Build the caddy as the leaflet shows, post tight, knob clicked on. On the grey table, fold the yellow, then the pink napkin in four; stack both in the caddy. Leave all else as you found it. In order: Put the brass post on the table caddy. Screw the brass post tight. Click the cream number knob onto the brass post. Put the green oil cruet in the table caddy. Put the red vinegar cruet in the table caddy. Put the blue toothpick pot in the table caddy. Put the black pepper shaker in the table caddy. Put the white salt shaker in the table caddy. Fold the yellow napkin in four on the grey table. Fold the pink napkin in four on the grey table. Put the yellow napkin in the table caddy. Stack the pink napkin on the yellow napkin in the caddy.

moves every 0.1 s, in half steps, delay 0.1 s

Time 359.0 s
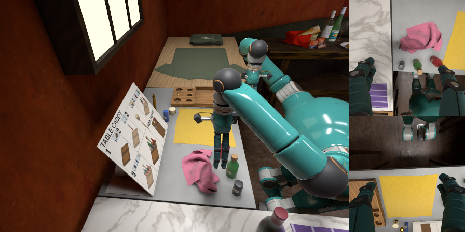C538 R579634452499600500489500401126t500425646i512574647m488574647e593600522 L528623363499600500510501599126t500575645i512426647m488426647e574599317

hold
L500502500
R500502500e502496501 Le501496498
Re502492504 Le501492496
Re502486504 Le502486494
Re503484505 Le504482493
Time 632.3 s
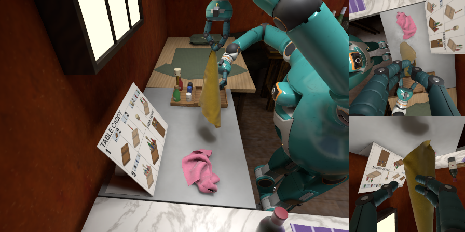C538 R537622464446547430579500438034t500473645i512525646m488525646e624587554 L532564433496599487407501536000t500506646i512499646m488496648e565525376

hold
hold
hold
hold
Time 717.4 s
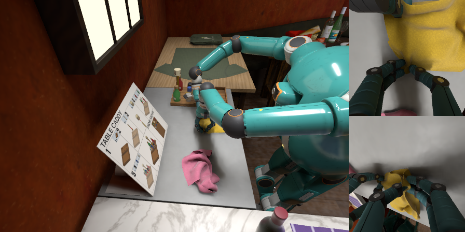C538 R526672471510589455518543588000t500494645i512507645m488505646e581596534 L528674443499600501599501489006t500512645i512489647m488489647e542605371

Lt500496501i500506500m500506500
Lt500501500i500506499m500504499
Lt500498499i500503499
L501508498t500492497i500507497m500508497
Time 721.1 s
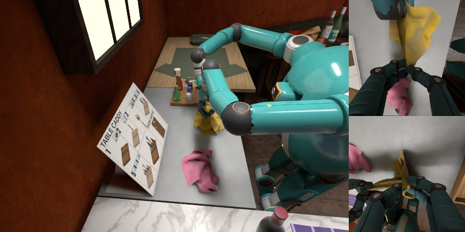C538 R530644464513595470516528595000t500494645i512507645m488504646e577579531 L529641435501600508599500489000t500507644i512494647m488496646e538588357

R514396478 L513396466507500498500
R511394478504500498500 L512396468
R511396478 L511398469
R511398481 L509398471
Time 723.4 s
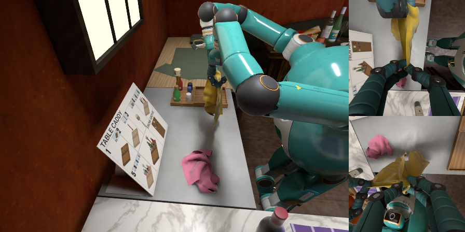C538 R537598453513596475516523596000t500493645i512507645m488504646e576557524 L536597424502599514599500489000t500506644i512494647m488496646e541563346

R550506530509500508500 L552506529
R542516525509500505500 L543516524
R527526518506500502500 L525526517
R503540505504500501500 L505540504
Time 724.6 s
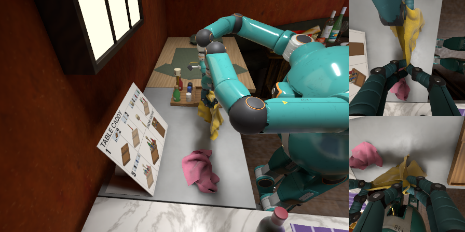C538 R527626453509598481514517598000t500494645i512507645m488504646e570569522 L527626425502599513599499489000t500506644i512494647m488496646e539579345

R435570483e464534459 L435568481
R437568485 L435568481
R439566484 L438564480
R448558487 L448556484
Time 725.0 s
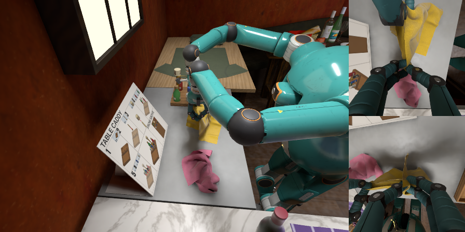C538 R515639450509598482514517598000t500494645i512507645m488504646e564574514 L515638421502599513599499489000t500506644i512494647m488496646e539585344

R461544490 L461542487
R479524497 L478522492
R493510499 L493508496
L498502499
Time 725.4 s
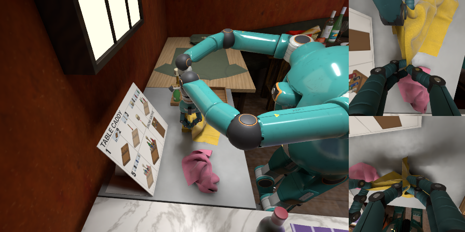C538 R508646448508598482514517598000t500494645i512507645m488504646e560580508 L508645419502599513599499489000t500506644i512494647m488496646e539590345

hold
R500504503
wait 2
Lt500494496i500506496m500504497
Lt500505500i500495499m500494500
Lt500513501i500488500m500486501
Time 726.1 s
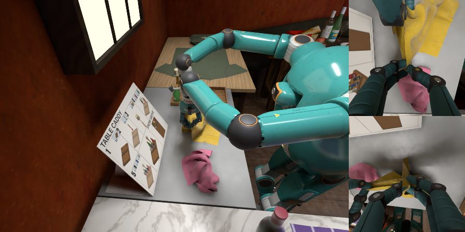C538 R508646448508598482514517598000t500494645i512507645m488504646e560581508 L508646419502599513599500489000t500507644i512494646m488495646e539590345

Lt500514502i500487501m500485501
Lm500490501
Lt500503500i500496500m500496500
hold
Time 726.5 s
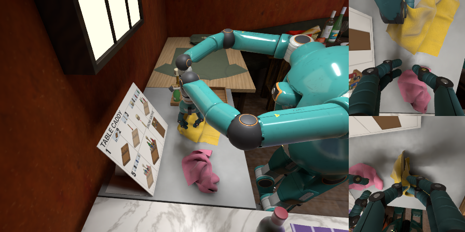C538 R508646449508598482514517598000t500494645i512507645m488505646e560581508 L508646419502599513599500489022t500520646i512481647m488481647e539590345

hold
hold
hold
hold
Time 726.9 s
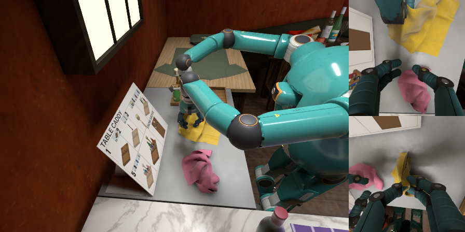C538 R508646449508598482514517598000t500494645i512507645m488505646e560581508 L508646419502599513599500489022t500520645i512481646m488481647e539590345

hold
L501498498
L504492495
L509474484
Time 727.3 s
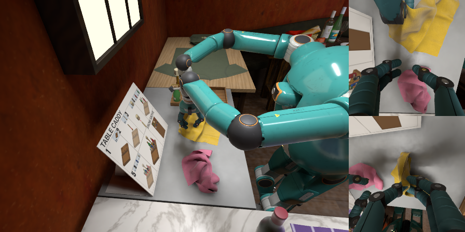C538 R508647449508598482514517598000t500494645i512507645m488505646e560581508 L508645419502599513599500489022t500520645i512481646m488481647e539590345

L517458478500496500500t500505500i500496500m500496500
L530462484498486499500t500512500i500488500m500488500
L541478498494476498500
L545494515491470498500
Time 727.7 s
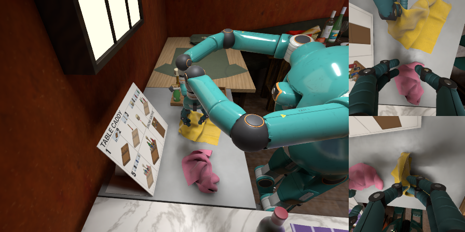C538 R508646448508598482514517598000t500494645i512507645m488505646e560581508 L513638416501599512600499496036t500527645i512474647m488474647e540586340

L547504525491464498500
L547508528491462498500
L547508528491462498500
L547508528491462498500
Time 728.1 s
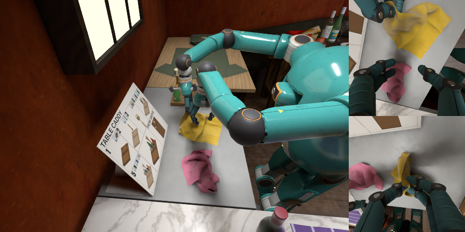C538 R508647449508598482514517598000t500494645i512507645m488505646e560581508 L523639421500600506597499523046t500532645i512469647m488469647e539585344

L547508528491462498500
L543512532493462499500
L541518538494460498500
L537524543496460499500
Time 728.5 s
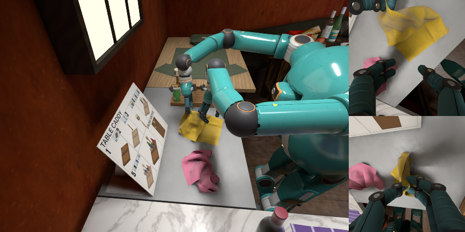C538 R508646448508598482514517598000t500494645i512507645m488505646e560581508 L534642428500600500585500553046t500532645i512469647m488469647e538585354

L534528546498462499500
L533528547500462500500
L532530549500460500500
L532530549500460500500
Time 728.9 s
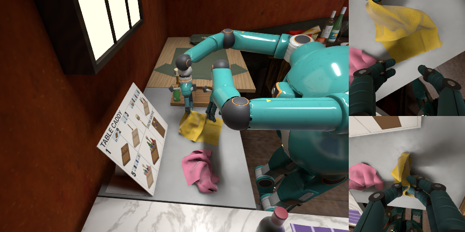C538 R508647448508598482514517598000t500494645i512507645m488505646e560581508 L541647437500600500569500573046t500532645i512469647m488469647e538588362

L532530549500460500500
L532530546500462500500
L530528545500464500500
L524522537500472500500
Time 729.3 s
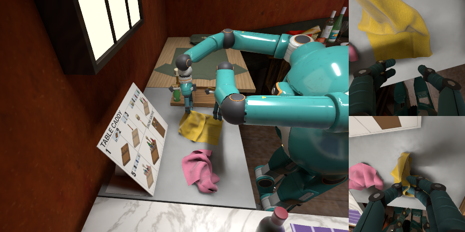C538 R508646449508598482514517598000t500494645i512507645m488505646e560581508 L548654448501600500545500589046t500532645i512469647m488469647e540592373

L517516526500480500500
L509508514502488501500
hold
hold
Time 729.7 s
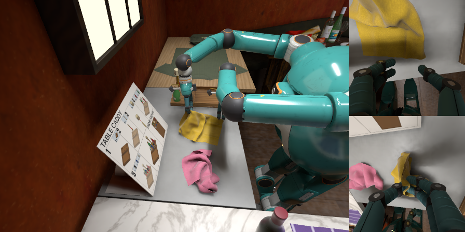C538 R508646449508598482514517598000t500494645i512507645m488505646e560581508 L551656453500600500532500595046t500532645i512469647m488469647e542594379

hold
L496518505497502500500t500498500i500501500m500502500
L492540509t500493499i500505499m500505499
L490558512497504500500t500497500i500502500m500502500
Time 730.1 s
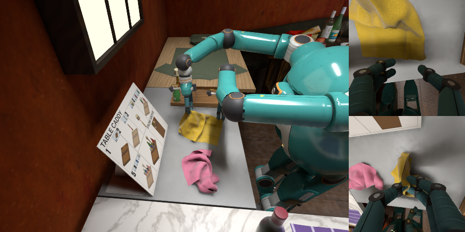C538 R508646448508598482514517598000t500494645i512507645m488505646e560581508 L550659453500600499533501594044t500531645i512469646m488470647e542595379

L488564514t500501500
L492558509499502502500
L497546503
L499524502
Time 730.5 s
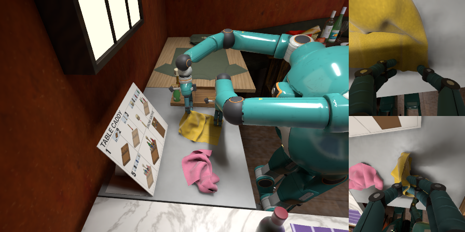C538 R508647449508598482514517598000t500494645i512507645m488505646e560581508 L548672455500600497535503594042t500530645i512471646m488471647e545601383

L500508500
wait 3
Lt500500501
L500504500
L500506500
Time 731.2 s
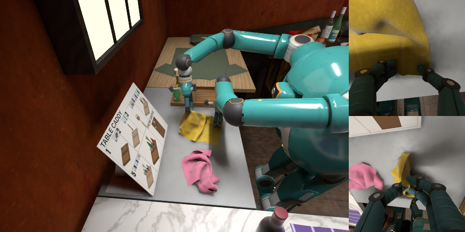C538 R508646449508598482514517598000t500494645i512507645m488505646e560581508 L548674455499600498535502594042t500530646i512471646m488471647e545603383

L500508500
hold
L498508499t500501500
Lt500498500i500502500m500502500
L500506500t500495500i500505500m500505500
L500506503
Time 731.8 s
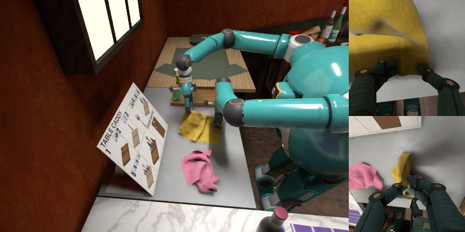C538 R508647448508598482514517598000t500494645i512507645m488505646e560581508 L548674455500600499535501594040t500529645i512472646m488472647e545603383

L502506504t500496500i500505500m500505500
L502506504t500496500i500505500m500505500
L502506504t500496500i500505500m500505500
L502506504i500505500m500505500
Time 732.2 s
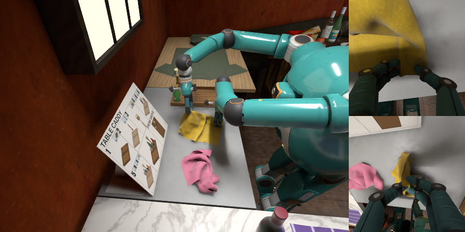C538 R508647448508598482514517598000t500494645i512507645m488505646e560581508 L549674457500600499535501594029t500523645i512477646m488478647e546603384

L500506503t500497501i500505500m500505500
L500506503t500497501i500505500m500505500
L502508504t500497501i500505500m500505500
L502508504t500497501i500505500m500505500
